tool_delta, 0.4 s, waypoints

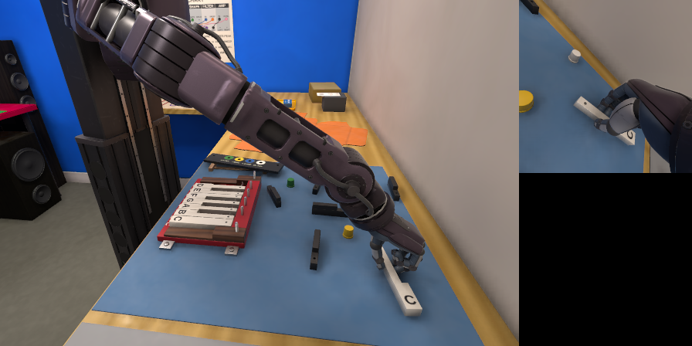R 212 355 346, 0 100 0, 100 0 -5, 12, tips 13 27 104, 20 51 106, 5 52 105, -8 34 56, -18 33 50. Base. Camera 374, -1 46 89, 100 2 0

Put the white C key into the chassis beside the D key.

R500500500500500500488t500507498i499494499m500495499r500500500l500500499 B500500500
